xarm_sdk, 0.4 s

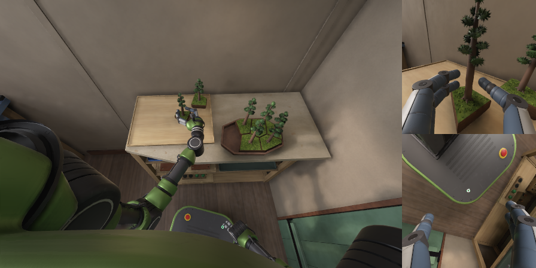R 116 -173 527, 13 16 -98, 63 75 20, 126, tips 0 -75 146, 12 74 147, -12 74 147. L 606 242 945, 64 76 -7, 77 -64 0, 33, tips 0 26 145, 12 -24 146, -12 -24 147. Camera 97 16 1626, 50 12 -86, 24 -97 0
right.set_servo_cartesian([116.2, -172.9, 526.6, 168.2, -0.2, 139.8])
right.set_gripper_position(850)
right.move_thumb(0.0, -74.9, 145.6)
right.move_index(11.5, 73.7, 146.7)
right.move_middle(-11.5, 73.7, 146.7)
left.set_servo_cartesian([605.9, 242.4, 944.7, -178.2, -85.7, 48.1])
left.set_gripper_position(220)
left.move_thumb(0.0, 25.7, 145.1)
left.move_index(11.5, -24.1, 146.5)
left.move_middle(-11.5, -24.0, 146.7)

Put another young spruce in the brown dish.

right.set_servo_cartesian([116.2, -172.7, 526.7, 168.2, -0.2, 139.8])
right.move_thumb(0.0, -74.8, 145.6)
right.move_index(11.5, 73.6, 146.8)
right.move_middle(-11.5, 73.6, 146.8)
left.set_servo_cartesian([606.2, 243.2, 944.9, -196.8, -84.6, 59.4])
left.set_gripper_position(219)
left.move_thumb(0.0, 25.8, 145.0)
left.move_index(11.5, -24.3, 146.4)
left.move_middle(-11.5, -23.9, 146.6)
